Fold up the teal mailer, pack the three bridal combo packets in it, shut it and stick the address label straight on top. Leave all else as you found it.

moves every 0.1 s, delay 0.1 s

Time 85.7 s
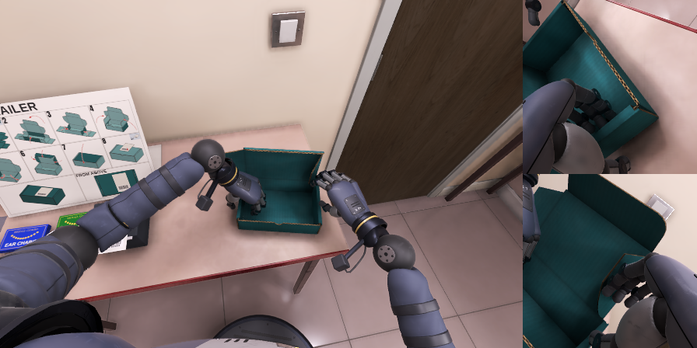C554 R537640338470574560467433566042t515518624i521575626m504575625r487576621l473578609e576629217 L487659338482598507403481514044t515482624i521422626m504424626r487424621l473423610e413613291 E509554

R541502498i500501499e541486496 Li501486500
R542501500499499499500e547482500
R523500491495491492500e544480503 Li502486499
R500500479491482485500i499500500e536481504 Li502486499
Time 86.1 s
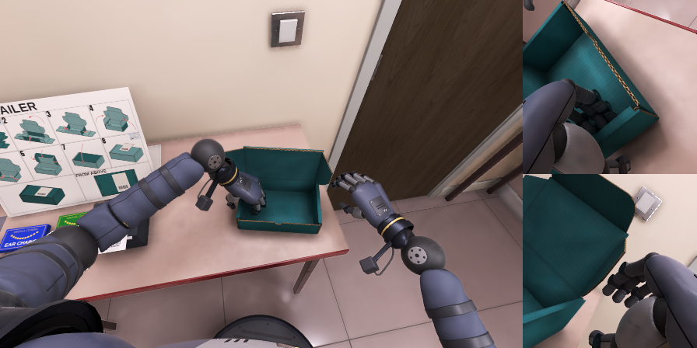C554 R552640336471575559464434566042t515518624i522576625m504575626r487576621l473578609e590624216 L487659338482598507403481514043t515482624i521423627m504424626r487424621l473423610e412613291 E509554

R488500473490478481500
R486500473491477480500 Li501487500
R485501479492477480500
R484501489495477479500 Li501489501
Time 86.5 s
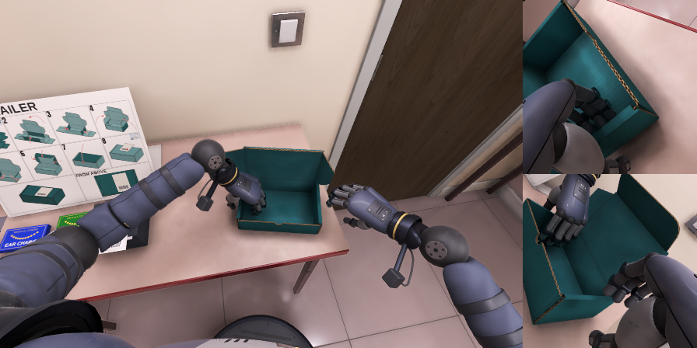C554 R548640324478589540429458556042t515518624i521576625m504575626r487576621l473578609e605616220 L487659338482598507403481514043t515482624i521422625m504424626r487424621l473423610e413613291 E509554

R481501500498476479500
R478502507500476480500 Li501489501
R477505512501476480500 Li501489501
R479512516501478480500 L497509499
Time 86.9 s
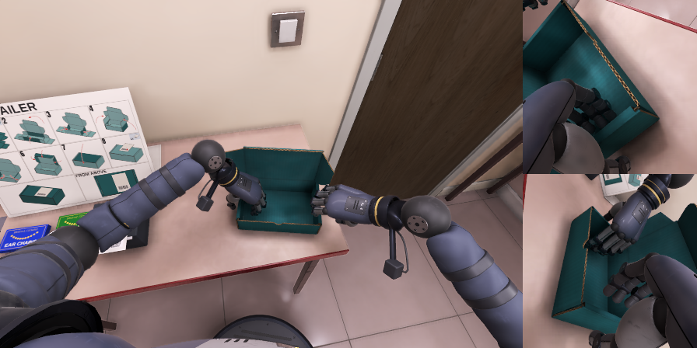C554 R540641323494594533405485528042t515518624i521575625m504575625r487576621l473578609e609614237 L487659338482598507403481514043t515482624i521423625m504424626r487424621l473423610e412613291 E509554

R486530521501484483500e480507537 L496501499i501490501
R493546523500492488500e477510523 L496490500499500501500
R497545519499497492500 L496478502495499493500i501494500
R500533513500500495500 L495469503491497485500i500506500
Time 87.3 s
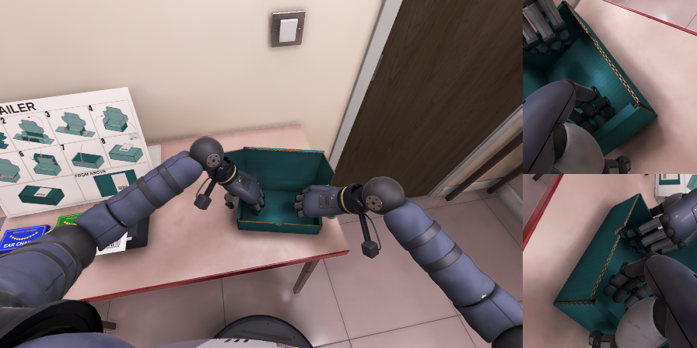C554 R535655331509594533401507508042t515518624i521575625m504575626r487576621l473578609e601616252 L486656337482598505403482514048t515482624i522414626m504424626r487424621l473423610e412612291 E509554

R500518506 L490468502492497479500i499510499
R501508501500500499500 L485472502496498477500i499509499
Ri501503502 L480484508502499480500
Ri502504502 L479496514506499486500i500502500
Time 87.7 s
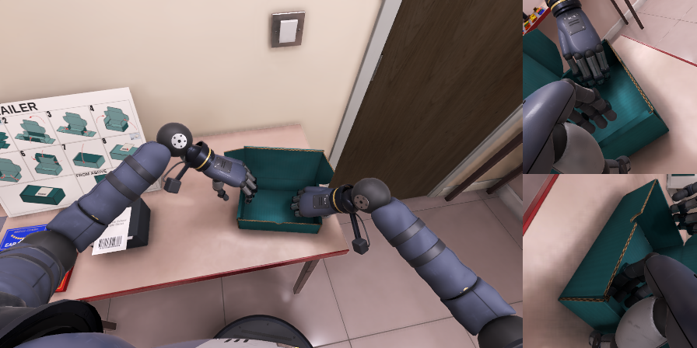C554 R535660335511593534401509508041t515518624i520572624m504575625r487576621l473578609e598618256 L482644339512599497401512511043t515482624i521423625m504424626r487424621l473423610e405611288 E509554

Ri502505502 L486502511505499493500
Ri502507502
hold
Ri502508502
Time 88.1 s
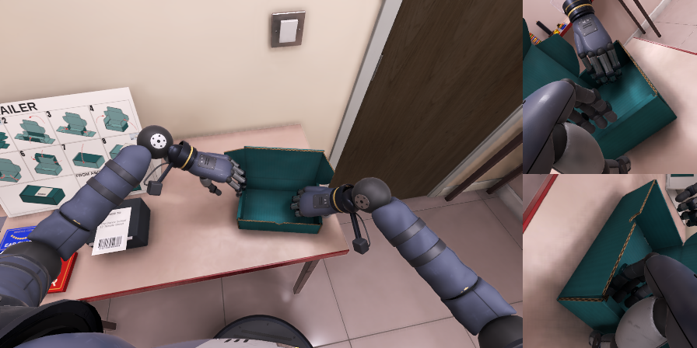C554 R535660335511593534401509508040t515518624i521572625m504575625r487576621l473578609e598617255 L478644342521598503403521511042t515482624i521425626m504424626r487424621l473423610e400611283 E509554

R503509500i501509502
L501507500500497500500
Ri501510501 L503514500500494500500
L503519500
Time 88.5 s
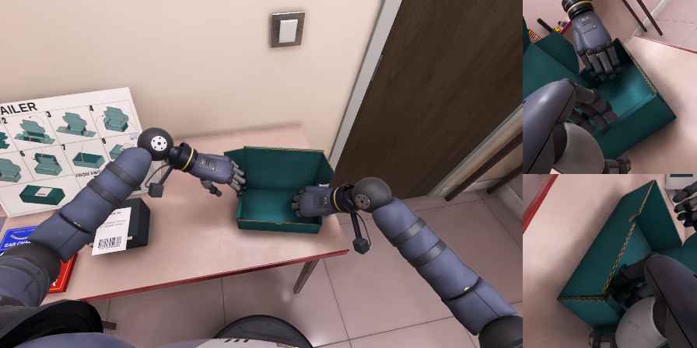C554 R535660335510593534401508508041t515518624i521572625m504575625r487576621l473578609e598617256 L478645341521598503403521509042t515482624i521425626m504424626r487424621l473423610e400611282 E509554

Ri502511501 L501519501500498500500
Ri502511501 L499519501
R501509501
Ri503511501 Li500499501
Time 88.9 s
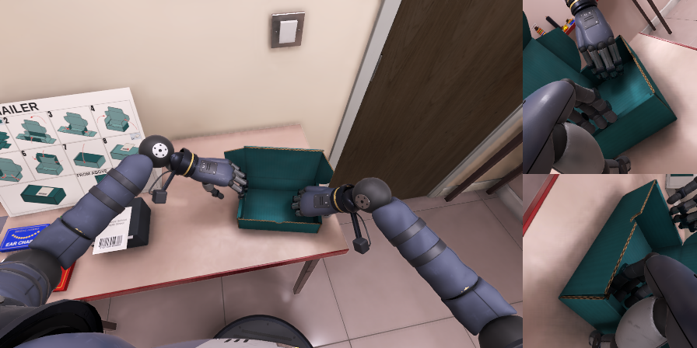C554 R535660336511593535401509508041t515518624i520574625m504575625r487576621l473578609e598617257 L479647342524597505403524506042t515482624i521425625m504424625r487424621l473423610e400613281 E509554

Lm499500500
Ri503512501 L499515502
L499503502m499501500
Ri503512501 L496489502499498503500m500501500
Ri503513501 L483477502499490496500i500500501
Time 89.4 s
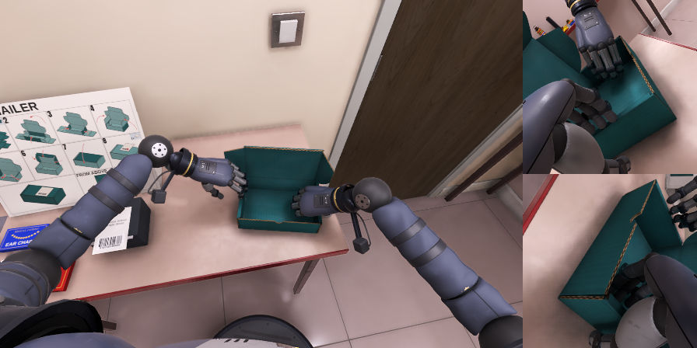C554 R535660335511593534401508508041t515518624i521573625m504575625r487576621l473578609e598617256 L478647342524597504403523506043t515482624i521424625m503424625r487424621l473423610e400612281 E509554

L468471501499482490500
Ri502514501 L459476499499478486500i500501500e472493455
L460482501499476485500
Ri502513501 L475495509502474486500
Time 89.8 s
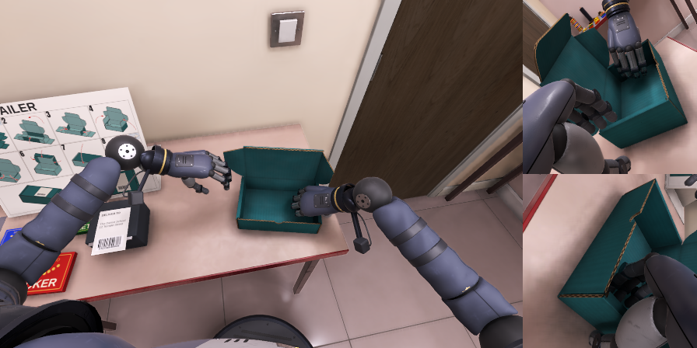C554 R535660335511593534401508508042t515518624i522574625m504575625r487576621l473578609e598617256 L467637341534594509408535485042t515482624i521424626m504425625r487424621l473423610e391609269 E509554

Ri502514501 L493505518506473488500
L502511522507473490500
Ri501514501 L504511522507472490500
Ri501514501 L504512522508472490500
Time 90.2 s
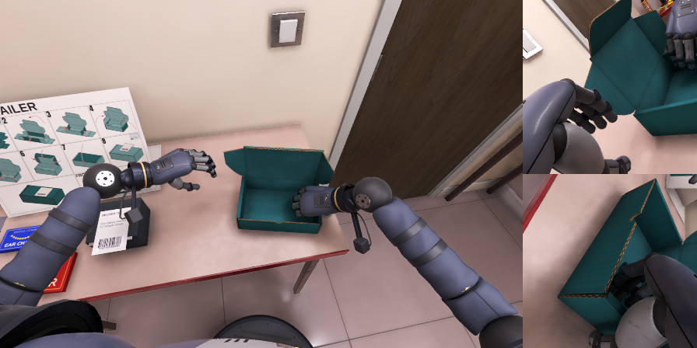C554 R535660335511593534401508508042t515518624i521574625m504575625r487576621l473578609e598617256 L462636348543585530428552455042t515482624i521425626m504425625r487424621l473423610e392614253 E509554

L507511521508473490500
L515509517506480493500
Ri502515502 L522506511503489496500
L520503502
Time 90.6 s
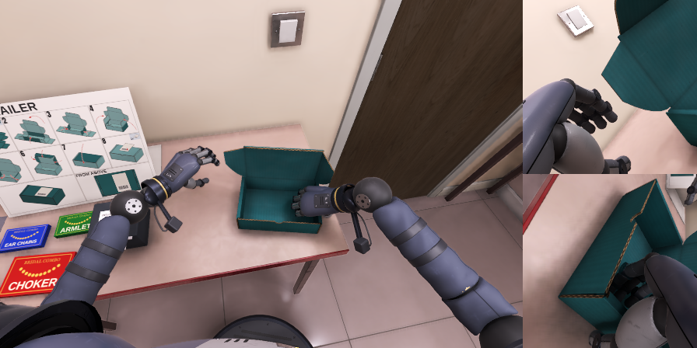C554 R535660335511593534401509508042t515518624i521575625m504575625r487576621l473578609e598617256 L465640356539575553455566440042t515482624i521425626m504425625r487424621l473423610e409624243 E509554

L515501494500499500500
L510501489
L510502487i501498500
Ri502517500 L512502485
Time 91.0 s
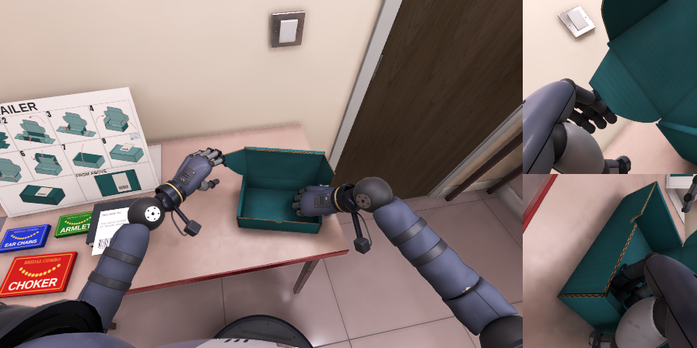C554 R535660335511593534401509508041t515518624i521573626m504575625r487576621l473578609e599617255 L471640354538574556459567439041t515482624i520427626m504425625r487424621l473423610e418627240 E509554

Ri502518500 L514501484e513502483
Ri502518500 L515501486i502497500
L516501488
Ri503517501 L519502489e512501490
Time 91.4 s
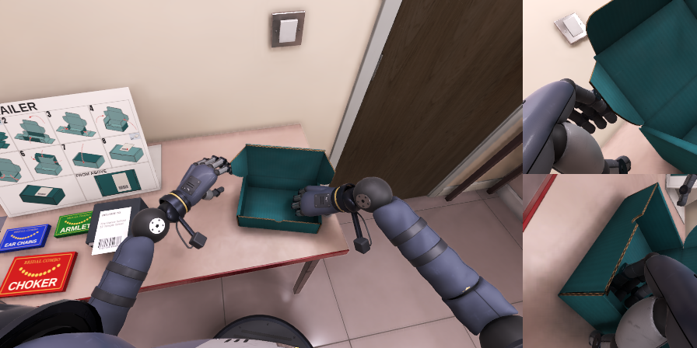C554 R535660335511593534401509508042t515518624i521575625m504575625r487576621l473578609e598617256 L476640348538574556459567439041t515482624i521426625m504425625r487424621l473423610e421628233 E509554

L522501490i501498500e510501492
L524501495e512502498
Ri503517500 L521501500e509503503
L500501501e483497506
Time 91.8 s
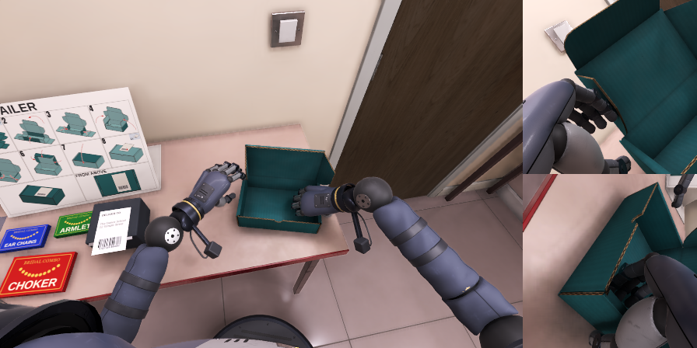C554 R535660335511593534401509508042t515518624i521575625m504575625r487576621l473578609e598617255 L483640344538574556458567439042t515482624i521424625m504425625r487424621l473423610e427629230 E509554

R500506498i503517500 L475501499e457489505
R501486493499499501500 L459501499i500499500e444481503
R502463488499497505500 L456499500499500500500e450479502
R512449487499499509500i499495500 L466494502494498503500i499501500e485492498
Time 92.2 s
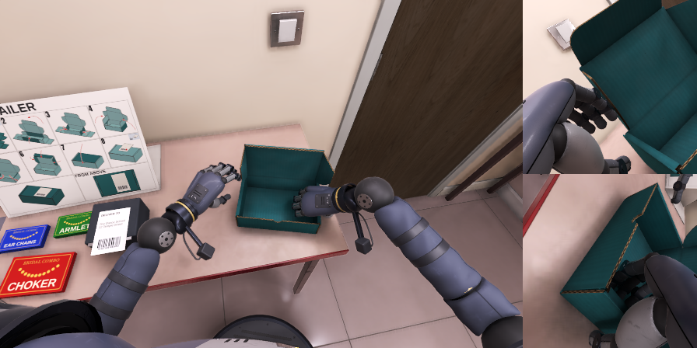C554 R535658333510594533401508507049t515518624i523588626m504575625r487576621l473578609e599617254 L477640343538574555458567439043t515482624i522423625m504425625r487424621l473423610e413625231 E509554

R524452485498503511500i498486500 L478489504489495507500
R540468486495510514500i498486500 L484487505486494509500
R552482490491515517500 L484488506485493509500
R555487501490517519500e521485469 L482488508485493508500
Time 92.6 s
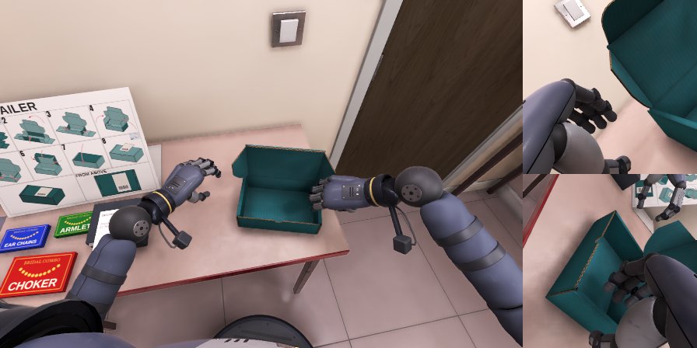C554 R544640328496595530401492512044t515518624i522579626m504575625r487576621l473578609e611610248 L465637344529584546457555428042t515482624i521424625m504425625r487424621l473423610e414625232 E509554

R552484514492517519500e512490482 L481488508485493508500
R546481527494515518500 L481489507485494508500
R540480534495512517500 L482489507485494508500
R531483531497508514500 L486491506488495507500
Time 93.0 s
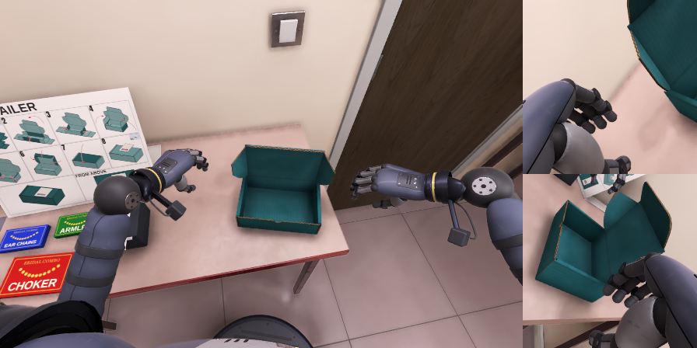C554 R566633332476595522412469537042t515518624i521576626m504575625r487576621l473578609e617605240 L457632346515595529460533415042t515482624i521424625m504425625r487424621l473423610e417628244 E509554

R522488523498506510500 L490494504491497505500
R511493512499504505500 L494497501495498503500
hold
L500500499500500500500
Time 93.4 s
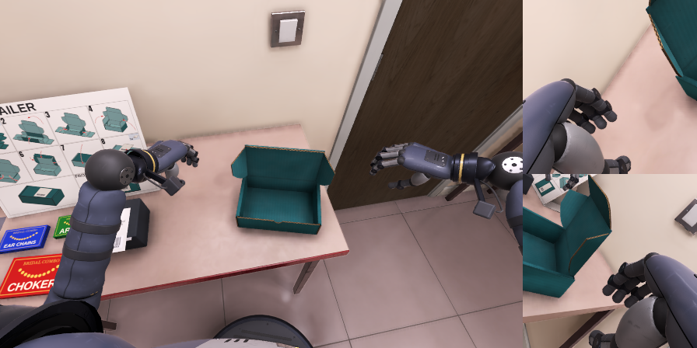C554 R575627342463590521422457546042t515518624i521576626m504575625r487576621l473578609e616605245 L452629347507598516463517409042t515482624i521424625m504425625r487424621l473423610e415627254 E509554

hold
hold
hold
R500500499
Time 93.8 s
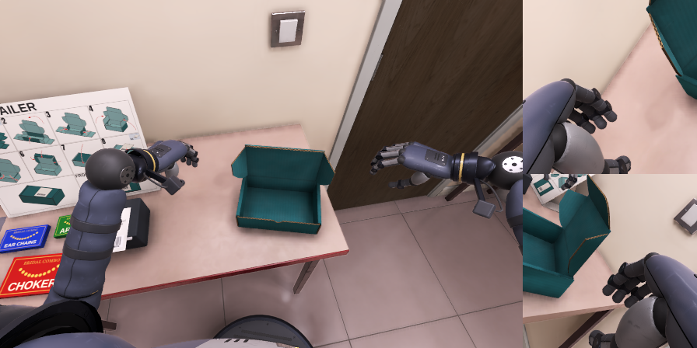C554 R575627342463590522422457546042t515518624i521576626m504575625r487576621l473578609e616605246 L452629347506598516463517409042t515482624i521424625m504425625r487424621l473423610e415627254 E509554

L500500499
hold
R499500499
hold
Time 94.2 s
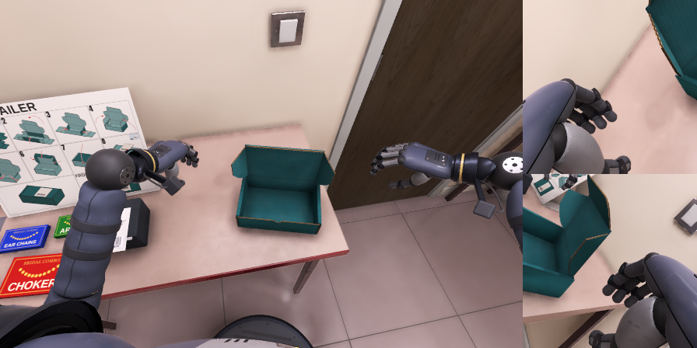C554 R575627342463590522422457546042t515518624i521576626m504575625r487576621l473578609e616605246 L452629347507598516463517409042t515482624i521424625m504425625r487424621l473423610e415627254 E509554

R500500500
B496500500
B483500500
B468500500
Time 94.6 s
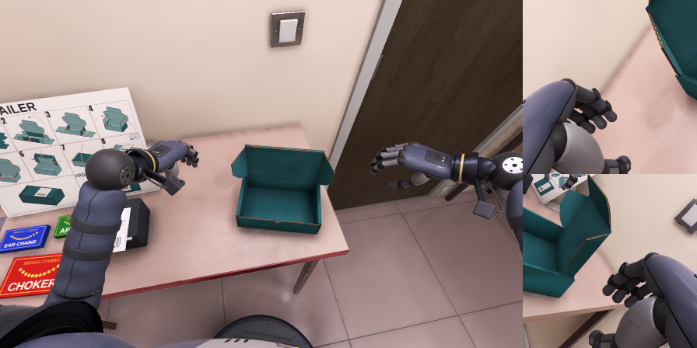C554 R575627341463591522422458546042t515518624i521576626m504575625r487576621l473578609e616605245 L452630347507598516463517409042t515482624i521424625m504425625r487424621l473423610e415627254 E509554

B459500501
B462500501
B474500500
L500502504
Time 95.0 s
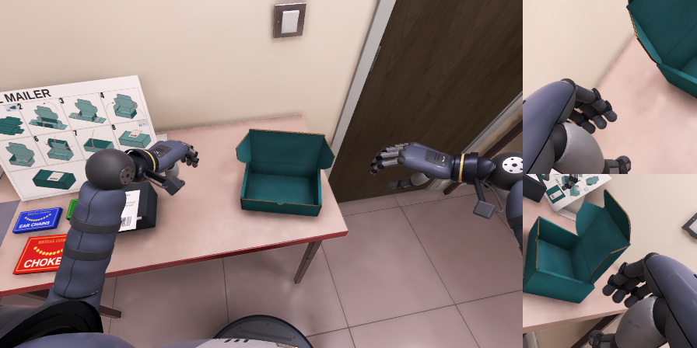C554 R575626342463590522422457546042t515518624i521576626m504575625r487576621l473578609e616606247 L452629348507598517463518409042t515482624i521424625m504425625r487424621l473423610e416627256 E509554

hold
hold
hold
hold
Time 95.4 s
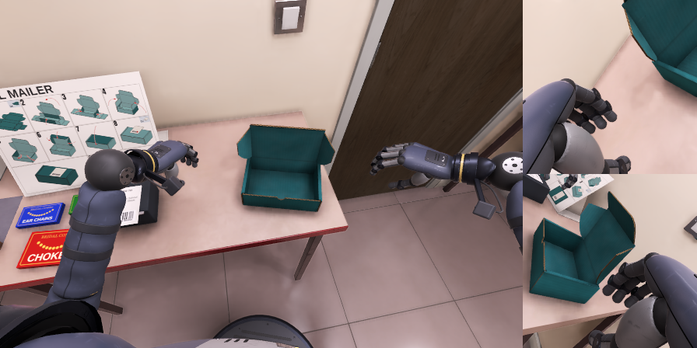C554 R575627341463591521422458546042t515518624i521576626m504575625r487576621l473578609e616605244 L452630346506599516463517409042t515482624i521424625m504425625r487424621l473423610e415627252 E509554

hold
hold
hold
hold
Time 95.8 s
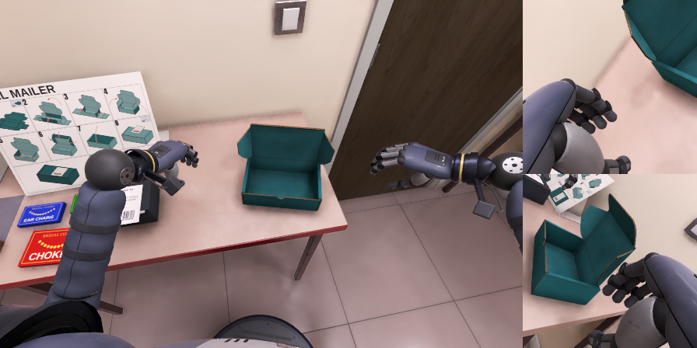C554 R575627342463590522422457546042t515518624i521576626m504575625r487576621l473578609e616605246 L452629347507598516463518409042t515482624i521424625m504425625r487424621l473423610e415627255 E509554

hold
L484501497499498500500t500503500i500498500m500497500r500497500l500497500
L466503496499495500500t500511500i500489500m500489500r500489500l500488500
L449503494498493500500t500515500i500485500m500485500r500485500l500486499
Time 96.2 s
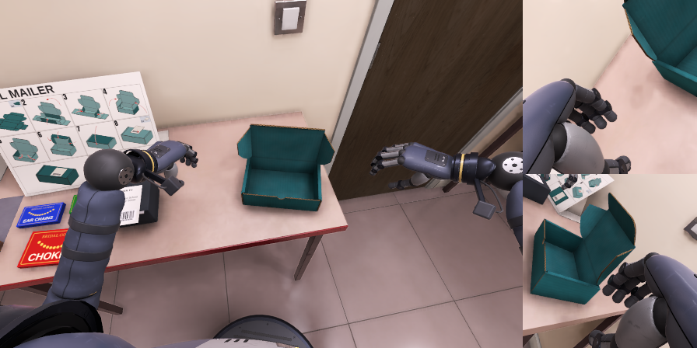C554 R575627342463590522422457546042t515518624i521576626m504575625r487576621l473578609e616605246 L450630347506599516464517408043t515482624i521424625m504424625r487423621l473422610e414627254 E509554

L439502493497491500500r500489500
L435500492497490500500i500495500l500496499e480490483
L435500492497490501500e483490486
L435500493497491501500e483489488
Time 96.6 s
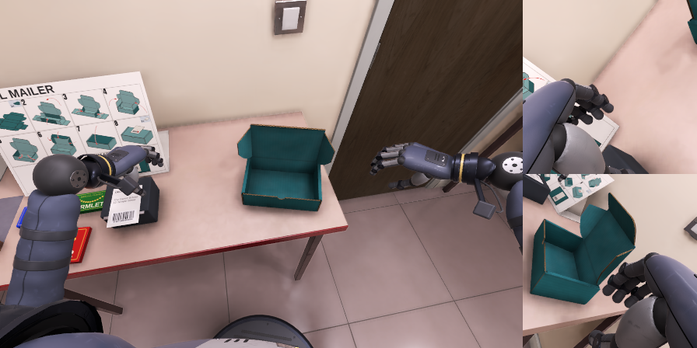C554 R575627341463590522422457546042t515518624i521576626m504575626r487576621l473578609e616605245 L426630344505599513475514404072t515496624i521409625m504410625r487409622l473408608e406623245 E509554

L435500493497491501500e484489491
L435500493497490501500
L435500492496490501500
L435500492496491501500
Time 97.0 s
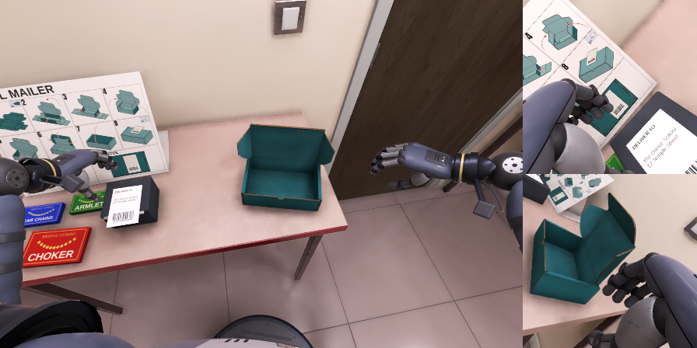C554 R575627341463590522422457546042t515518624i521576626m504575625r487576621l473578609e616605245 L398630340503600509489509401073t515497624i521409626m504409625r487409622l473409608e398618241 E509554

L435501493497491501500
L435504493497490501500
L437509493497490501500
L440520493497491501500
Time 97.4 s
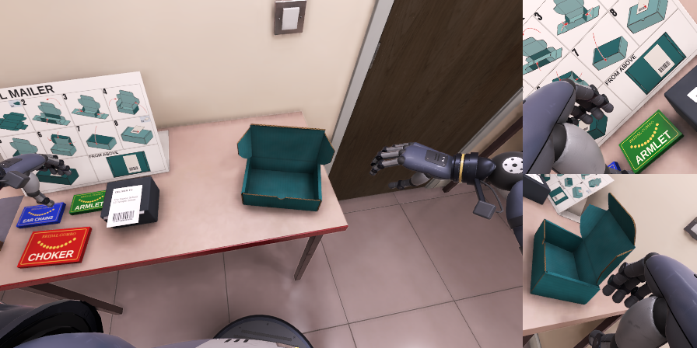C554 R575627342463590522422457546042t515518624i521576626m504575625r487576621l473578609e616605245 L370631337501600504502504400073t515497624i521409626m504409625r487409622l473409608e391613241 E509554

L446529494498492501500
L458530495498494501500
L471523497498496501500
L485513499499498501500
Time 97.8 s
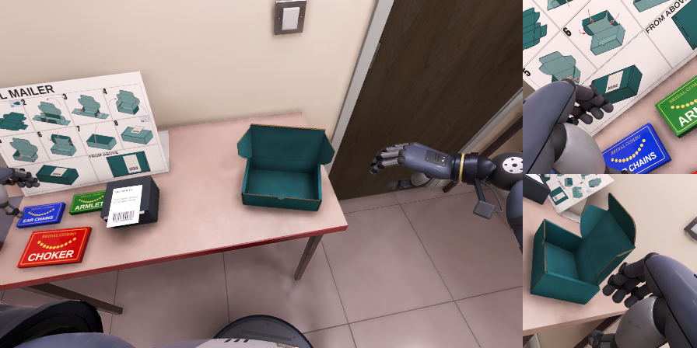C554 R575627341463590522422457546042t515518624i521576626m504575625r487576621l473578609e616605245 L348641334501600501514501401073t515497624i521409626m504409625r487409622l473409608e388610244 E509554

hold
hold
hold
hold
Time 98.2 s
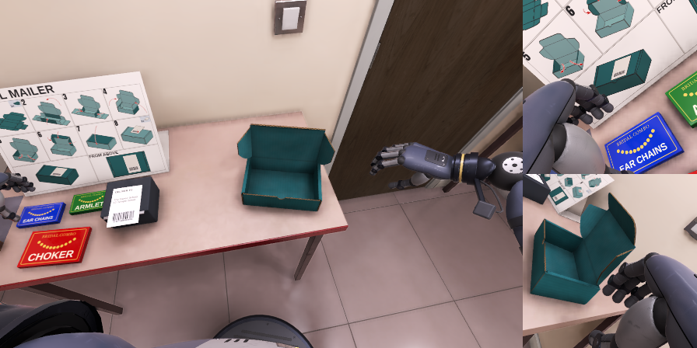C554 R575627341463590522422457546042t515518624i521576626m504575625r487576621l473578609e616605245 L343645334500600500516500401073t515497624i521409626m504409625r487409622l473409608e387609245 E509554

hold
L501509500
L501519500
L502529500500499500500
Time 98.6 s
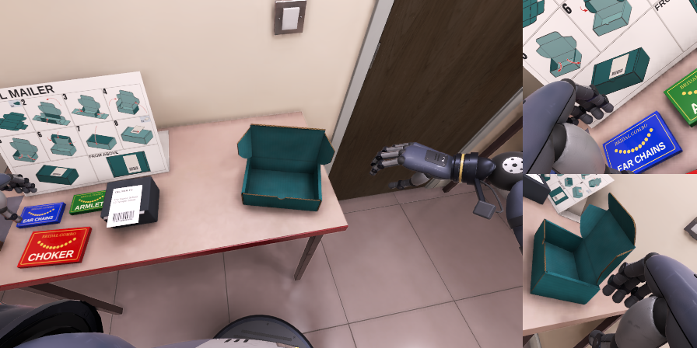C554 R575627342463590522422457546042t515518624i521576626m504575625r487576621l473578609e616605245 L344647334500600500516500401073t515497624i521409626m504409625r487409622l473409608e388610245 E509554

L501533501
L501529501
L500521500
L500510499
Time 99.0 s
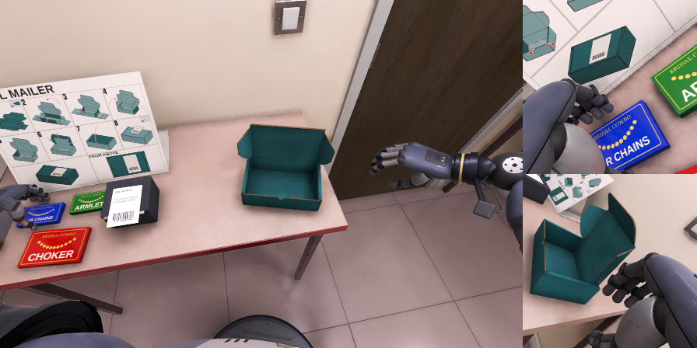C554 R575627341463591522422457546042t515518624i521576626m504575625r487576621l473578609e616605245 L344659334500600500517500401073t515497624i521409626m504409625r487409622l473409608e391613246 E509554

hold
L500500500
L500500500
Lt500495500i500504500m500504500r500504500l500505501
Lm500505500r500505500
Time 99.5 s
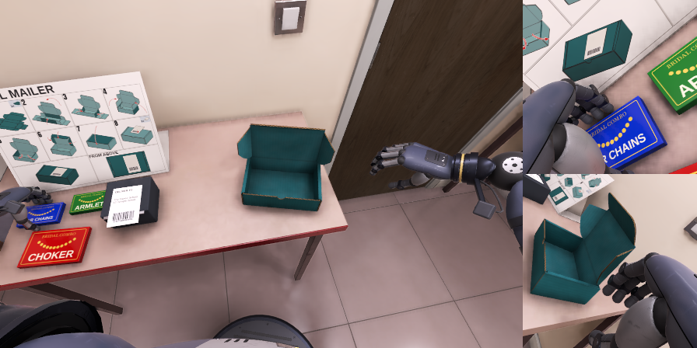C554 R575627342463590522422457546042t515518624i521576626m504575625r487576621l473578609e616605245 L344661334500600500517500401073t515497624i521409626m504409625r487409622l473409608e392613246 E509554

Lt500495500i500504500m500505500r500505500
Lt500495500i500504500m500505500r500505500l499499499
Lt500495500i500504500m500505500r500505500l499497498
Lt500496500i500505500m500505500r500505500l499497498
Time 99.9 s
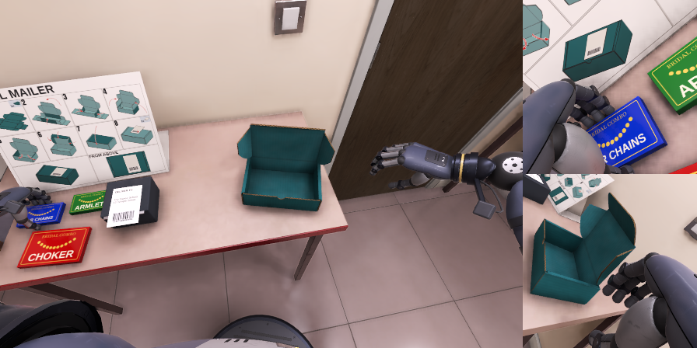C554 R575627342463590522422457546042t515518624i521576626m504575625r487576621l473578609e616605245 L344661334500600500517500401061t515491624i521414626m504415625r487415622l474417611e392613246 E509554

Lt500501500i500505500m500499500r501500500l499492498
Lt500499500i500500499m501500500r501500500
Lt500493500i500501500m500501500
Lt500487500i500503500m500503500r500501500
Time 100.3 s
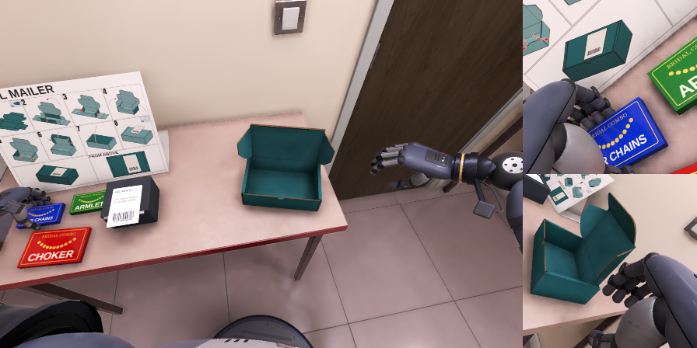C554 R575627341463590522422457546042t515518624i521576626m504575625r487576621l473578609e616605245 L344661334500600500517500401060t515492624i521418625m504417625r488417622l473412609e392613246 E509554

Lt500487499i500505500m500504499
Li500506500
Li500507500m500505499r500502500
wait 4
L500499500
hold
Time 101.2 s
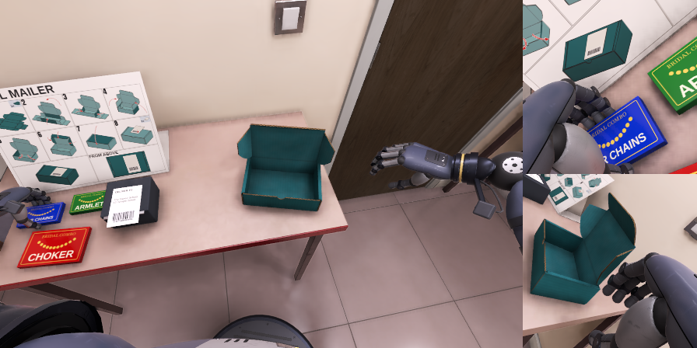C554 R575627341463590522422457546042t515518624i521576626m504575625r487576621l473578609e616605245 L344661334500600500517500401057t516489624i521418626m504417625r488417622l472409609e392613246 E509554

hold
L500492500
L500482500
L501462500e494494498
